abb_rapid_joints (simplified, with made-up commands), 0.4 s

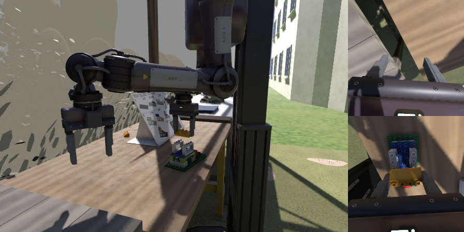R joints -12 28 -64 118 -13 -88 20, 144 -14 870, 0 0 -100, 87 -50 0, 63. L joints -9 -7 26 110 -17 -99 -60, 373 341 910, 0 1 -100, -77 -64 -1, 75. Torso joints 880. Base. Camera 147 837 1106, 4 -98 -19, -100 -4 -1
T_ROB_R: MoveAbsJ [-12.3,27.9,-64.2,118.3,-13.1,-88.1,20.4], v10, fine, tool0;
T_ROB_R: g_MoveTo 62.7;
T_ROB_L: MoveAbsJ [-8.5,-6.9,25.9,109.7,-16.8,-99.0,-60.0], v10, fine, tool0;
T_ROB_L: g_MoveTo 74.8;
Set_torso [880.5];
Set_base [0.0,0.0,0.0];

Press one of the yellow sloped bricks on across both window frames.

T_ROB_R: MoveAbsJ [-9.3,23.3,-66.4,113.5,-12.0,-88.2,22.2], v80, fine, tool0;
T_ROB_R: g_MoveTo 52.8;
T_ROB_L: MoveAbsJ [-8.6,-7.0,25.9,109.8,-16.8,-99.0,-60.1], v10, fine, tool0;
